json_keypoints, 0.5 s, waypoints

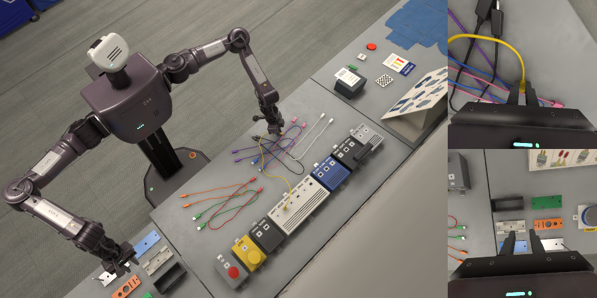R 516 -410 213, 24 0 -97, 0 -100 0, 30. L 431 503 16, 22 16 -96, -55 83 1, 12. Base. Camera 947 -147 1438, -40 24 -88, 66 74 -10
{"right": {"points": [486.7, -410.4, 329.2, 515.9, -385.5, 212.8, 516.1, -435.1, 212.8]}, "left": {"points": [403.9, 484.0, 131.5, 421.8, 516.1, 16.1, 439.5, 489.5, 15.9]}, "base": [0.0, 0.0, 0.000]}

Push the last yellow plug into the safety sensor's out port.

{"left": {"points": [407.4, 494.2, 160.4, 425.5, 514.8, 43.1, 433.9, 496.6, 42.9]}, "base": [-0.1, -0.1, 0.000]}
